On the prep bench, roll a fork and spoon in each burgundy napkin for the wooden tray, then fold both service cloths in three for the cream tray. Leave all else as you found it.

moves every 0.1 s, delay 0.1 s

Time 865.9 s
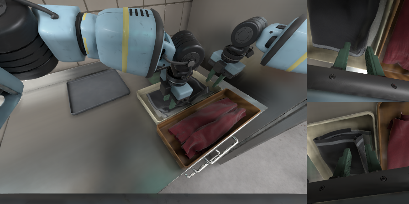C549 R569584351492599512552514416029e617532281 L517586323494599512545514412032e447516296 E500549

R499503500499500499500 L500502500499500499500
R499506500498501499500 L501505501498500499500
R499509500497501498500e494500505 L501507501497500499500
R499509501497501498497e493499505 L501508501496500498500e501505502
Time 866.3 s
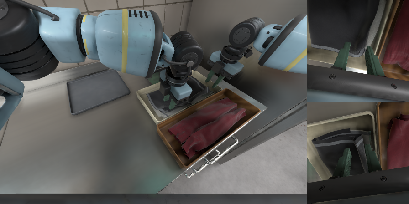C549 R569585351494599510552512415029e616532282 L517587323495599511545512411032e447518297 E500549

R499509501496501498500 L501508501496500497500
R499510500496501498500 L501509501496500498500
R499511500497500498500 L501509500496500498500
R500510500497500498500 L501508500497500498500
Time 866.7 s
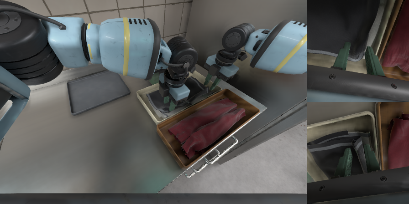C549 R569590352497600504551505414026e613533285 L518591324498600505545505411032e447521298 E500549

R499509500 L501508501498500499500
R499508501499500499500 L500507501
R501507501499500499500 L500506500499500500500
R501506500499500499500 L500505499499500499500
